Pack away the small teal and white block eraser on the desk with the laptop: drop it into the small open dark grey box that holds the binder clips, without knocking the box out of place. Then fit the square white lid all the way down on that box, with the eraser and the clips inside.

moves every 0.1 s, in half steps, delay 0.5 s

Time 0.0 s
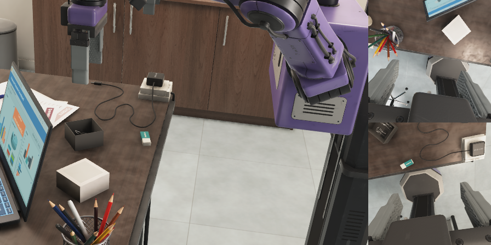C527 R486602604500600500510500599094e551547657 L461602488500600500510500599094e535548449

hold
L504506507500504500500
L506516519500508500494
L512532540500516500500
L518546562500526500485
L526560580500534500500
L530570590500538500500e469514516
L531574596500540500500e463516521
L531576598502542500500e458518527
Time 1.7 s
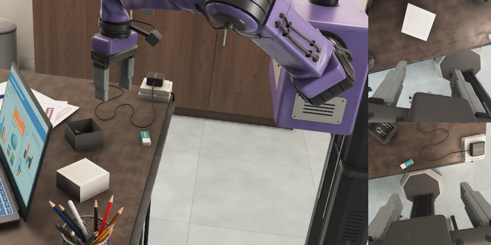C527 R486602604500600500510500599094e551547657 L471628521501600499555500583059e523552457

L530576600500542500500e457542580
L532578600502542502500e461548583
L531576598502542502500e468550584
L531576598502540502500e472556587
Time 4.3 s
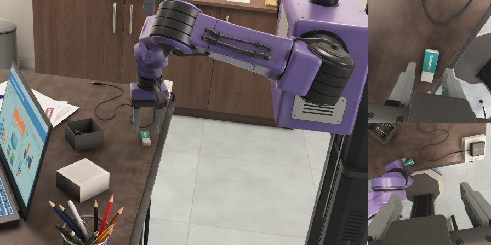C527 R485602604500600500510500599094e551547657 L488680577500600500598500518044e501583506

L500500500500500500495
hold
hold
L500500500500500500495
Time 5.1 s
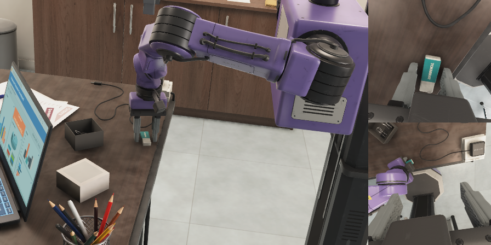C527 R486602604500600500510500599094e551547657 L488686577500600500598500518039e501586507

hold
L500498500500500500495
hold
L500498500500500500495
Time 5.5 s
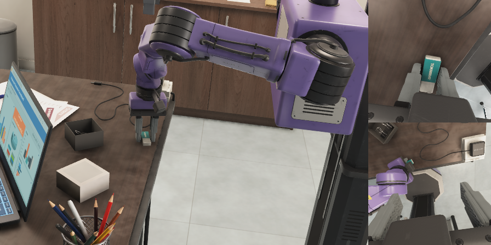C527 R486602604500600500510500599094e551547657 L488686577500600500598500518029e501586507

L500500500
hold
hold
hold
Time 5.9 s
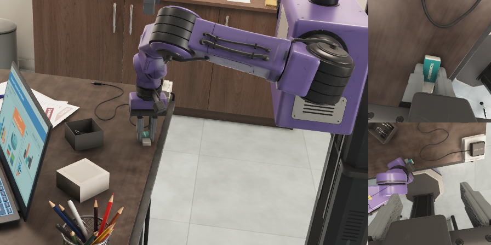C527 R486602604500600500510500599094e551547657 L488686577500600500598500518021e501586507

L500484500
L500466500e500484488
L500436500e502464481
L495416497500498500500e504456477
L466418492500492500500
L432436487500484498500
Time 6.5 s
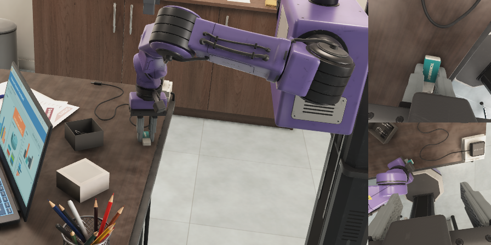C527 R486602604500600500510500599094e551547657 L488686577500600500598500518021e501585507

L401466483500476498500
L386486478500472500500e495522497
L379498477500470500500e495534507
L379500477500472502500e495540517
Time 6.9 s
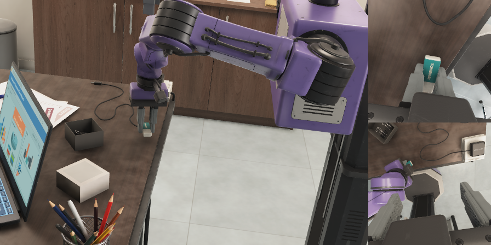C527 R485602604500600500510500599094e551547657 L488677577499600500598501518021e502581504

L390502479500474502500e497542527
L405502482500476502500e501542526
L428502486500482502500
L449500490500488502500
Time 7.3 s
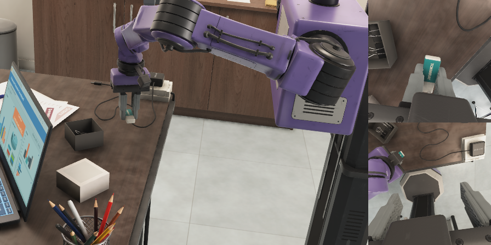C527 R486602604500600500510500599094e551547657 L473668574501600500595500530021e501579503

L473500495
hold
hold
hold
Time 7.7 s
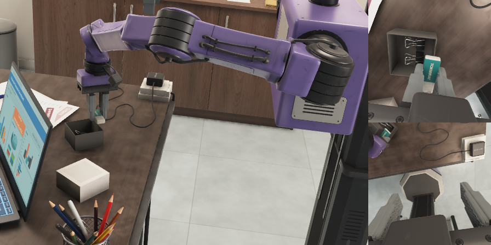C527 R486602604500600500510500599094e551547657 L452669570501600500588499547021e501589507

L500512500498498500500
L500526500496498499500
L500540500496498499500
L500546500496498499500
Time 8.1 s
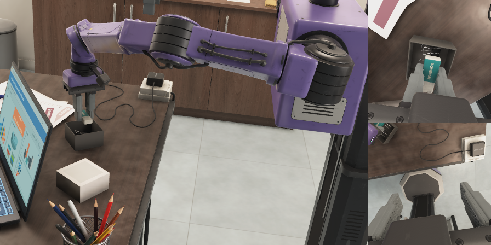C527 R486602604500600500510500599094e551547657 L447669569500600500587500550021e501590509

L500544500
L502536500498500500510
L500522500500500500509
hold
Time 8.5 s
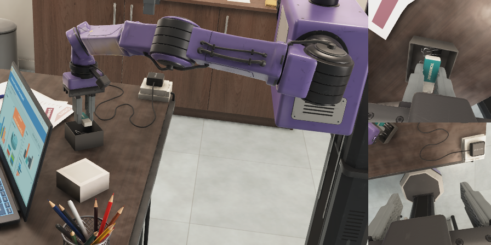C527 R486602604500600500510500599094e551547657 L447671569501600499586500551021e502591510

hold
hold
hold
L500484500
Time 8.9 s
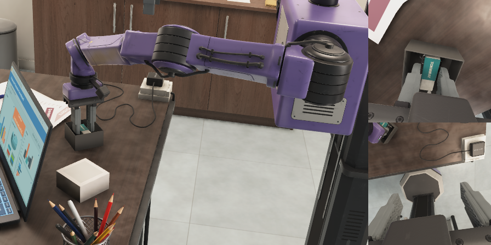C527 R485602604500600500510500599094e551547657 L447679569501600497586501551031e502597514

L500466500
L501440496
L503426483500498500514
L508440449500492500500e488438429
L514470414500486500516e486446399
L517496389502482500500e489454384
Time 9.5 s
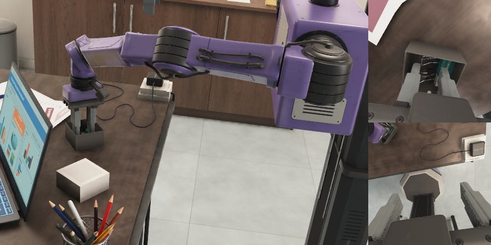C527 R486602604500600500510500599094e551547657 L447679569501600497586500551030e503597514

L517506378502480500512e497464382
L518508376502480500500
L519508378502480500513
L519508380502480500500
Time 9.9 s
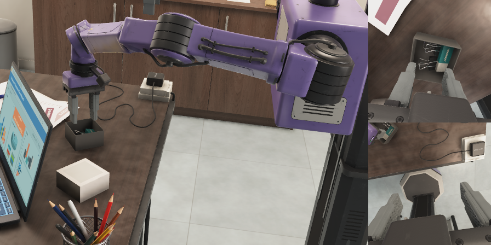C527 R486602604500600500510500599094e551547657 L447667564500600497584501553056e500586503

L517510380500480500512e524484404
L517510391500482500500
L514508406500484498500
L511506431500488498500
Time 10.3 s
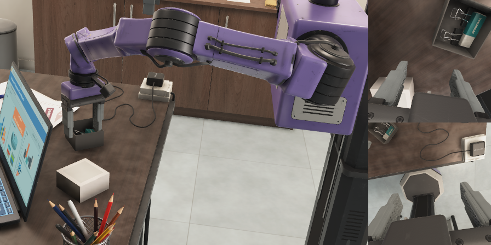C527 R485602604500600500510500599094e551547657 L450668543500600499578501563081e501579483

L509504451500492498500
L505502475500496500500
hold
hold
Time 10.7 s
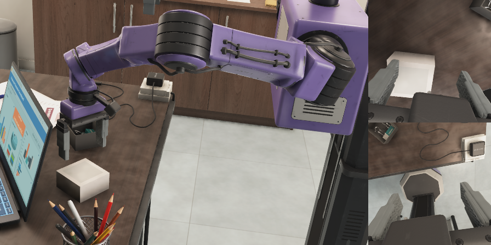C527 R486602604500600500510500599094e551547657 L453670523499600500570501571094e505577467

hold
L500512500
L500526500
L500542498
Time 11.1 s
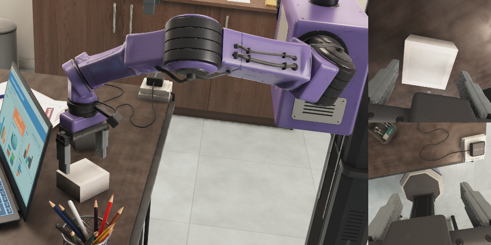C527 R486602604500600500510500599094e551547657 L455670516500600500566500575094e507576463

L500548500e491530504
L500546500
L500536500
L500520500
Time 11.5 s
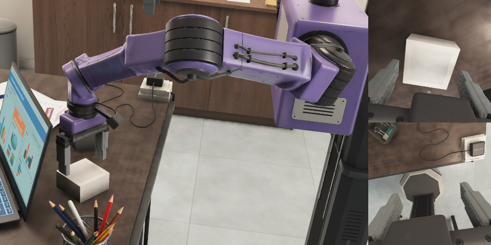C527 R486602604500600500510500599094e551547657 L455672515500600500566500575094e507577463

hold
L500502500
L500500500500500500497
hold
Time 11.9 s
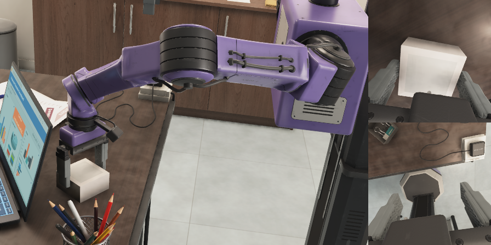C527 R485602604500600500510500599094e551547657 L455679515500600500566500575094e506581464

L500500500500500500497
hold
L500500500500500500497
hold
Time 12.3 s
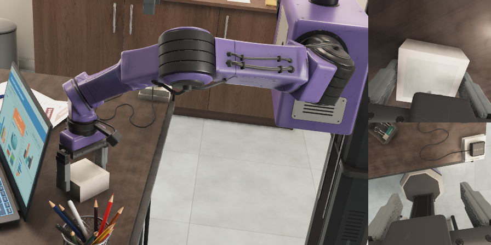C527 R486602604500600500510500599094e551547657 L455681515500600500566500575094e505582464

L500500500500500500497
hold
hold
L500500500500500500496
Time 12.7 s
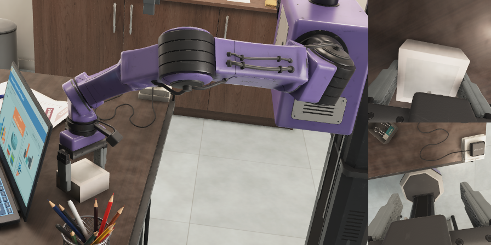C527 R486602604500600500510500599094e551547657 L455681515500600500566500575086e505582464

L500500500500500500509
hold
hold
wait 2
L500484508
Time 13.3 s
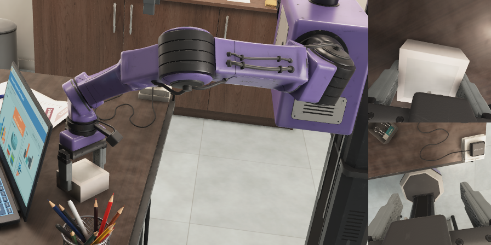C527 R486602604500600500510500599094e551547657 L455681515500600500566500575084e505582465

L500466520
L498440539
L495424558500504500500
L490424584500508502500e493470546
L488438604501516504500e486482564
L487462623502522508500e481498579
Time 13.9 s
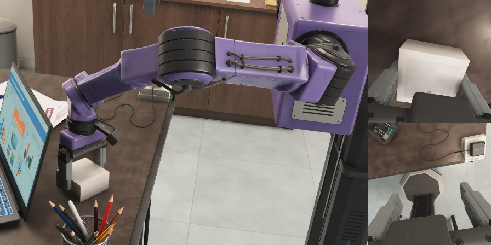C527 R485602604500600500510500599094e551547657 L454680516500600500566500575085e505582465

L485480631502526510500e479510592
L486494635502528510500e484520595
L485498633502528510500e487526600
L487502623502526510500e493528597
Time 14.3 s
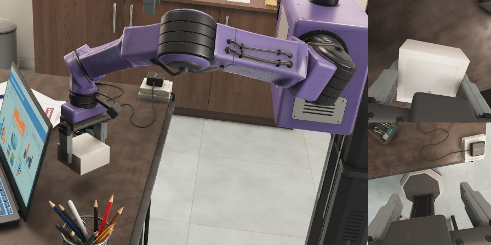C527 R486602604500600500510500599094e551547657 L453667527499600500569500573085e505576469

L489502608502524510500e498530584
L491510577502518508500e502526561
L495514548501512506500
L496514521
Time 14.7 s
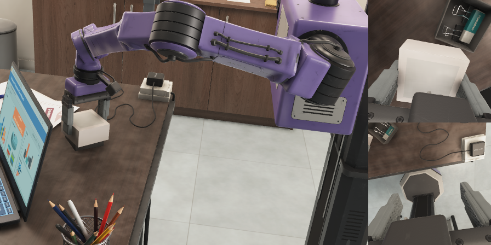C527 R486602604500600500510500599094e551547657 L451664549495600501579504561085e501577485

hold
hold
hold
L500506500
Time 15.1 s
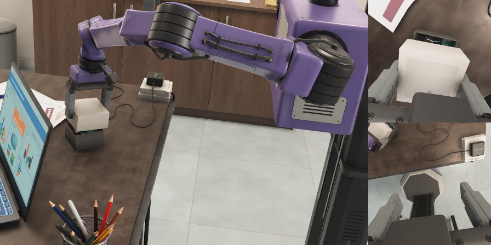C527 R486602604500600500510500599094e551547657 L449665568490599502586507550085e501583502

L500512500
L500514500
L500512498
L494508499
L490506502
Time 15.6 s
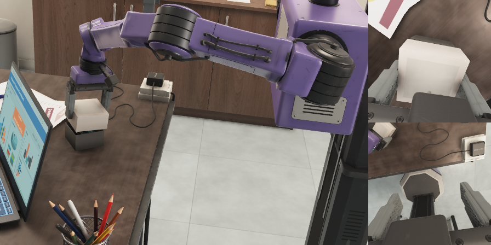C527 R486602604500600500510500599094e551547657 L449666569489599503587508549085e501584503

L487506505499500494500
L489510504498500488500
L493514504495500487500
L494518501495500487500
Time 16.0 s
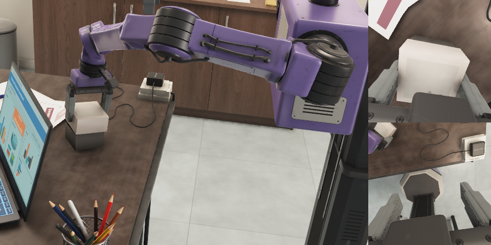C527 R486602604500600500510500599094e551547657 L449668569489599503587508549085e501585503

hold
hold
hold
hold
